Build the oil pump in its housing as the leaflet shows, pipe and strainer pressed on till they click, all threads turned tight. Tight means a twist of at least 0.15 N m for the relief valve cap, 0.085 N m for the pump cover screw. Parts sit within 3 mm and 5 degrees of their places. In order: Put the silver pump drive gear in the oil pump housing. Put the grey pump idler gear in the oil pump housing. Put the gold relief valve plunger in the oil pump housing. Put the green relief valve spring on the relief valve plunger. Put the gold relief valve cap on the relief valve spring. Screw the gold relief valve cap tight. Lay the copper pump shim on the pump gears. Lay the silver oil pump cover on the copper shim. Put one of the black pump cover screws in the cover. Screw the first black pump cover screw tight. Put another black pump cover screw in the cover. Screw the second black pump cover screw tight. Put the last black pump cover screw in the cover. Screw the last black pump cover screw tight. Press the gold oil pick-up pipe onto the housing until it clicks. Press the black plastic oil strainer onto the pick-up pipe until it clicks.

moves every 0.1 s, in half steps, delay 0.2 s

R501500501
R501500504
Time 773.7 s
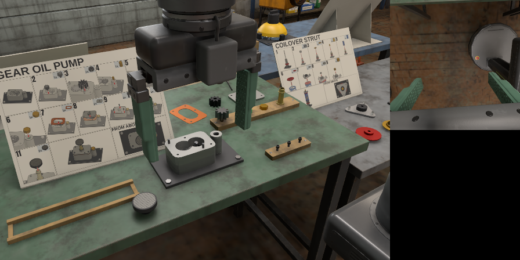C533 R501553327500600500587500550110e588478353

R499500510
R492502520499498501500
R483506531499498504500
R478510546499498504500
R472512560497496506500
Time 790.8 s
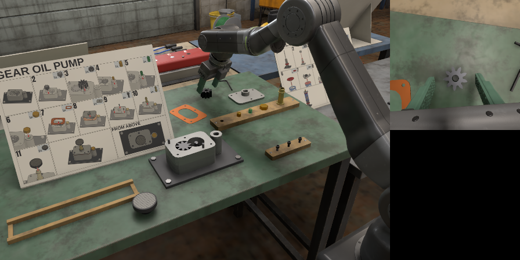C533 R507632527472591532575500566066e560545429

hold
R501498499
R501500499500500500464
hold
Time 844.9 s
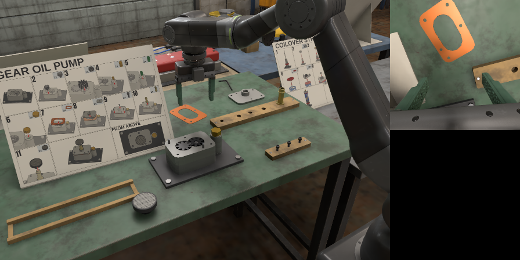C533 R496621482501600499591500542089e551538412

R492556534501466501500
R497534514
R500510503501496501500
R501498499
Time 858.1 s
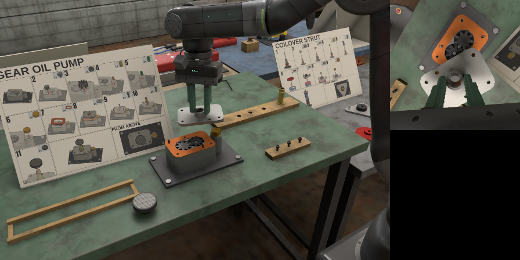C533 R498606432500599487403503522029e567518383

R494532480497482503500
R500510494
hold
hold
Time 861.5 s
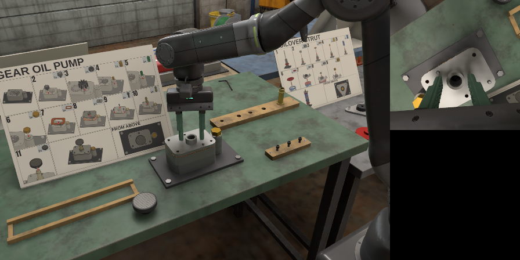C533 R497616425500599485400500498042e566518383

R596502516507512498500
R599508516507512498500
R598512514507512498500
R598512514507512498500
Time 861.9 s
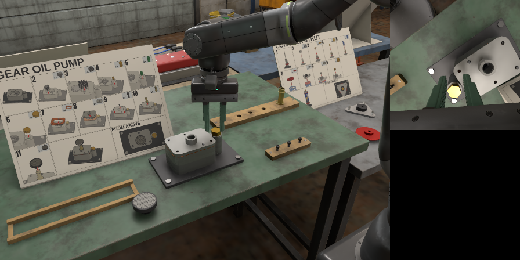C533 R515614428500599490400501506026e580513379

R596514516507512498500
R596516516508512500500
R595522517508512500500
R591528516507510498500
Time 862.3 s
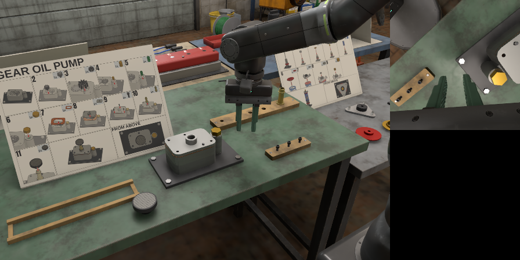C533 R536617431499600495401500516026e591510375

R569536512506508497500
R547538506504506499500
R523526503
hold
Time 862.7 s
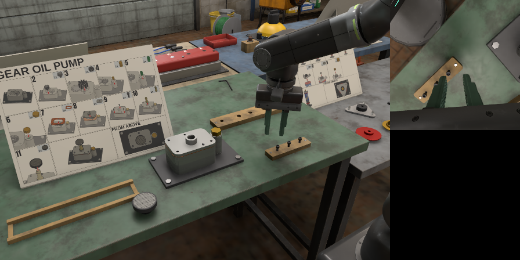C533 R553624434500600499403500523026e595509374

R500500500
hold
hold
hold
R499500499
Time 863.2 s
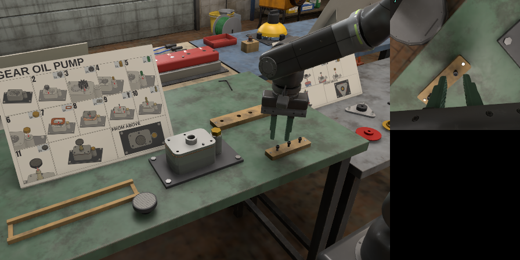C533 R554626434500600500403500523026e595510374

hold
hold
R500500500
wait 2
R500518500
R500536500
R500536500
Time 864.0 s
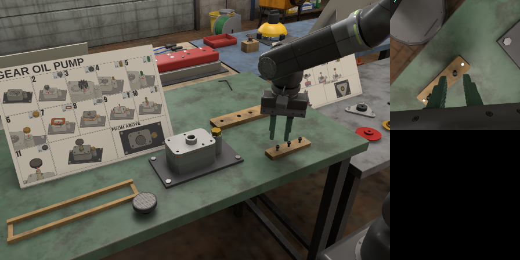C533 R554626434500600500403500523026e594510375

R501526499
R501514499
hold
hold
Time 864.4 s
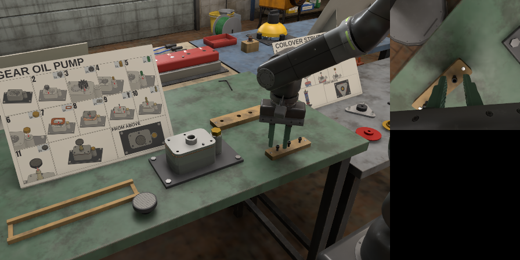C533 R554633434500600500403500523026e591511378

R503498500500500500474
hold
hold
R500500500
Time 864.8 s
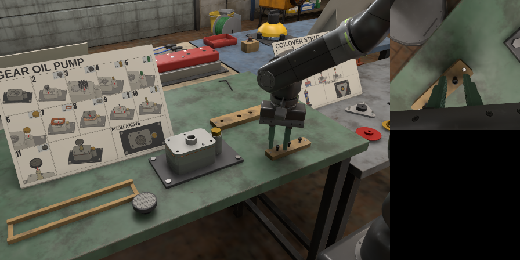C533 R554634434500600500403500523026e591511378

hold
hold
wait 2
R500476500
R494450497500498500500
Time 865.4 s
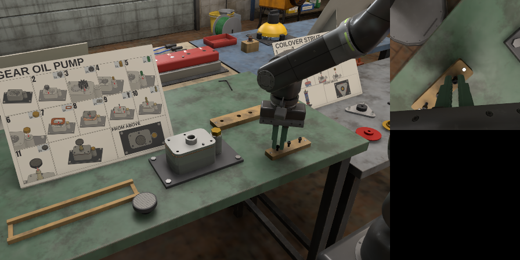C533 R554634434500600500403500523009e590511378

R469436489500492500500
R440436481500482500500
R418444476500476500500
R405456472500472500500
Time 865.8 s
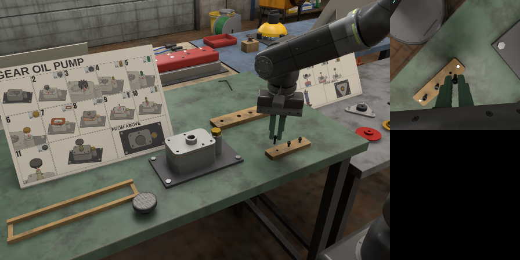C533 R550623433500600500402500519009e594510374

R398464470500470500500
R396468469500470500500
R396468469499470501500
R398468470499468501500
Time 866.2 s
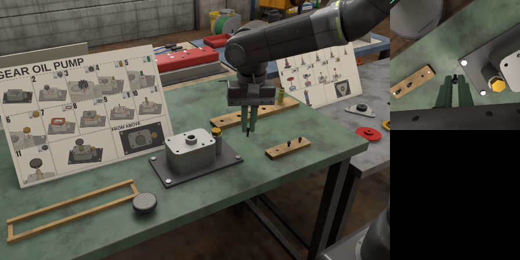C533 R526613426501600501400501495009e588510373

R398470470500468500500
R396472469500470500500
R396482469499470501500
R401498470499470501500
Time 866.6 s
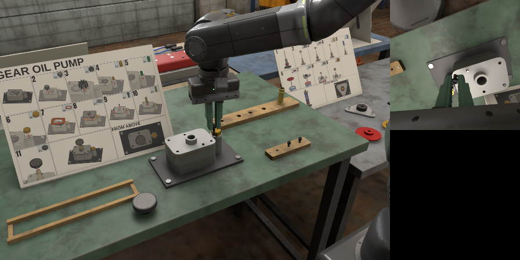C533 R504606419501600501404502472009e576513374

R425526477500478500500
R455544486500486500500
R483534495
R499510499499498501500
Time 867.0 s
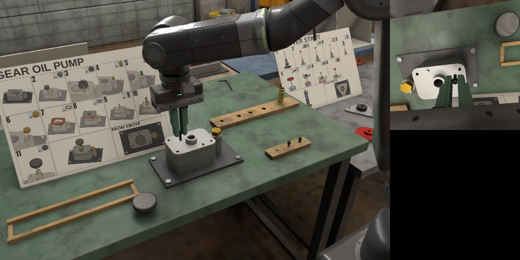C533 R487611415502600501410502456009e563519375

R503498500
hold
hold
hold
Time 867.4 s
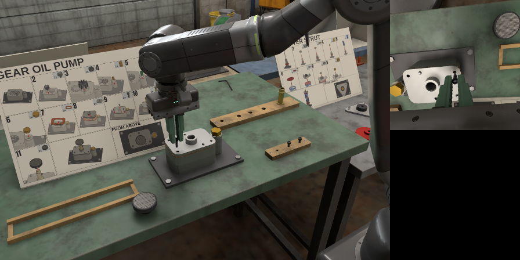C533 R486612414501600500410501455009e562519376

R504498499
R506498500
hold
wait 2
R503506500
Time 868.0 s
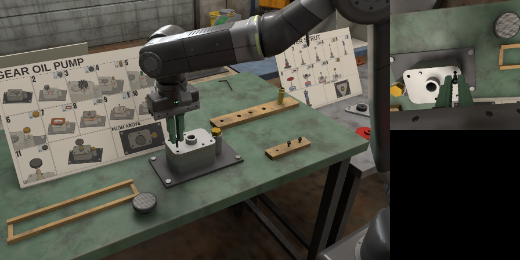C533 R486612415501600500410501456009e562519376

R504514499
R504518499
R503516500
R501516501
R503516500
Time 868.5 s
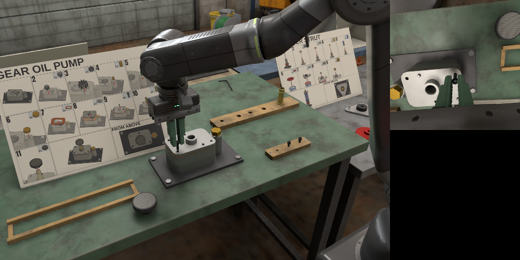C533 R487616414501600500410501456009e561519376

R503516500
R503514500
R503508500
hold
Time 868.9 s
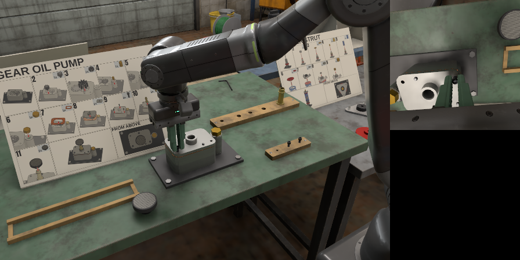C533 R486619414501600500410501456009e560520376

hold
R503502500500548500500
R503502500500596500500
R503502500500616500500
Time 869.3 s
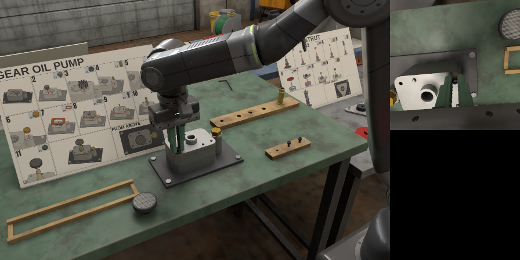C533 R486620414501600500405501468009e560520376

R503502500501618499500
R503502500501618499500
R503502500500618500500
R503502500501618501500
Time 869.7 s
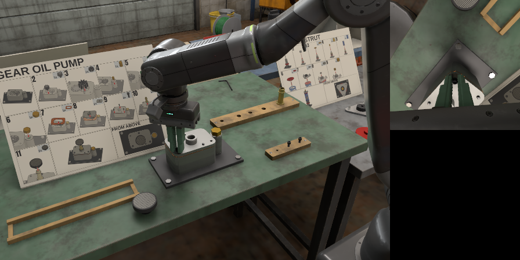C533 R486620414501600500409501541009e560520376

R503502500501618501500
R503502500500618500500
R503502500500618500500
R503502500500618500500
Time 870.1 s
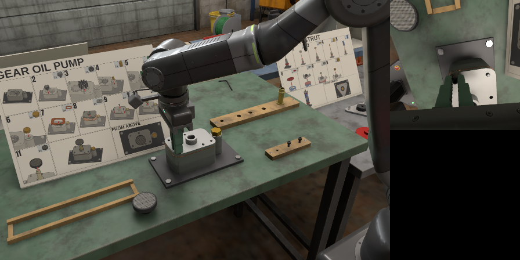C533 R486620414500600500472500596009e560520376

R503502500500618500500
R503502500500618500500
R503502500500618500500
R503502500500618500500
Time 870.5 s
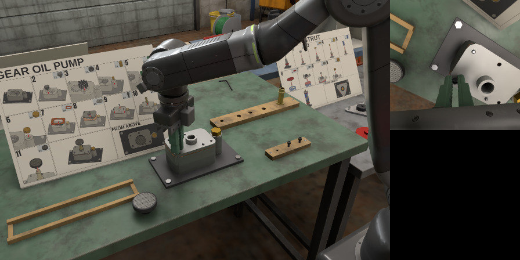C533 R486620414500600500564500577009e560520376

R503502500500618500500
R503502500501618501500
R503502500501618501500
R503502500500618500500
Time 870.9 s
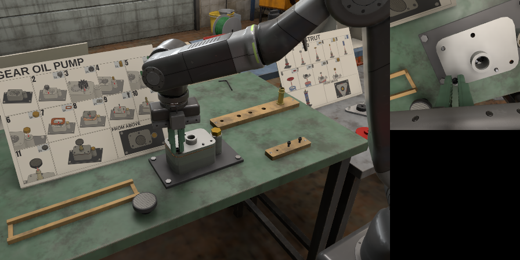C533 R486620414500600500600500501009e560520376

R503502500500618500500
R503502500500618500500
R503502500500618500500
R503502500500618500500
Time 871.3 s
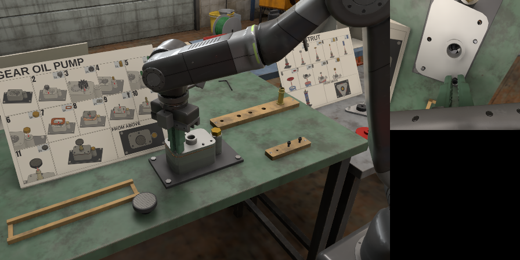C533 R486620414500600500565500424009e560520376

R503502500500610500500
R503502500500570500500
R503502500500526500500
hold
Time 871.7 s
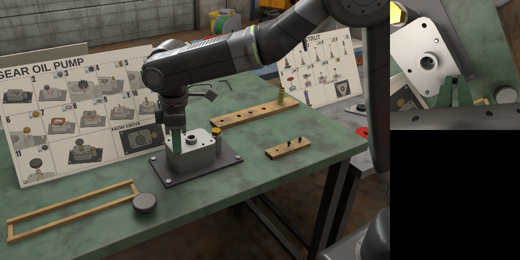C533 R486620414500600500499500400009e560520376

hold
R503502500500500500510
R503502500500500500508
hold
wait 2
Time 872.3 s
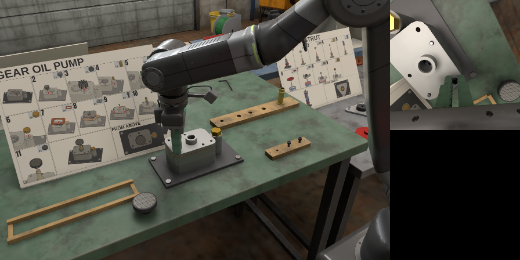C533 R486620414500600500497500400015e560520376

R503498500
R503496500500474500500
R503494500500426500500
R503494500500394500500
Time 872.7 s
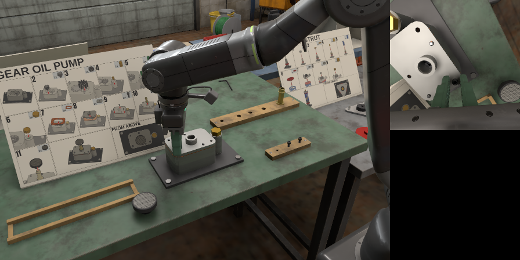C533 R486620414501600500499500400017e560520376

R503494500500382500500
R503494500499380501500
R503496500499380501500
R503498500500380500500
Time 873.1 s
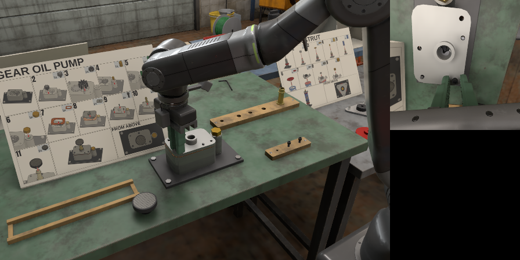C533 R486620414500600500569500428017e560520376

R501500499500380500500
R501500499500380500500
R503498500500380500500
R503498500500380500500
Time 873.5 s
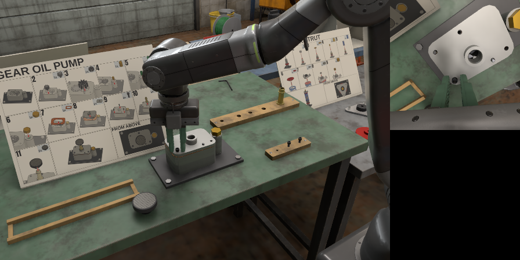C533 R486619414500600500598500520017e560520376

R503498500500380500500
R503498500500380500500
R503498500500380500500
R503498500500382500500
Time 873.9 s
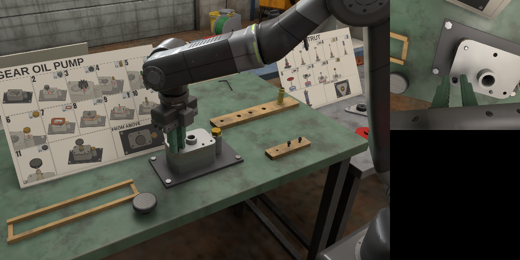C533 R486619414500600500546500589017e561520376

R503498500501382499500
R503500500500380500500
R503500500500380500500
R503498500500380500500
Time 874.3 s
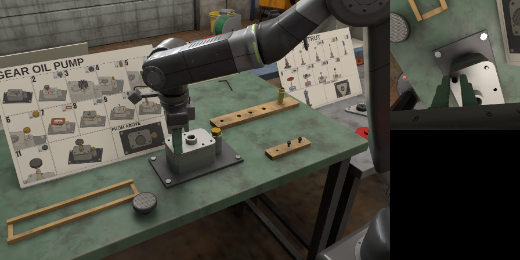C533 R486619414500600500460500592017e560520376

R501498499500380500500
R503498500500380500500
R503498500500380500500
R503498500500380500500
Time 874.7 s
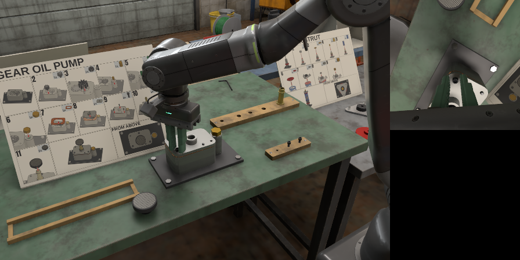C533 R486619414500600500404500527017e560520376

R503498500500380500500
R503498500500380500500
R503498500500380500500
R503498500500406500483
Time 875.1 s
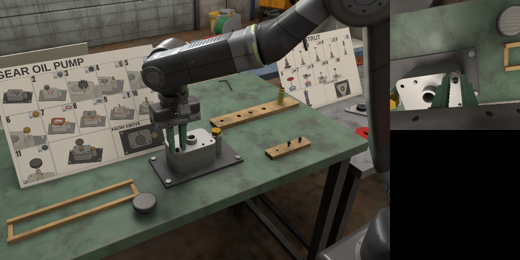C533 R487619414501600500413501451017e560520376

R503498500500454500500
hold
hold
hold
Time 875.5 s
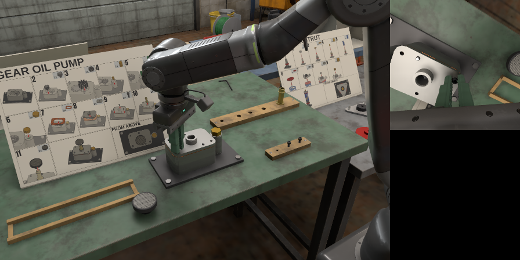C533 R486619414501600500451501413009e560520376

hold
R503498500500528500500
R503498500500574500500
R503498500500608500500
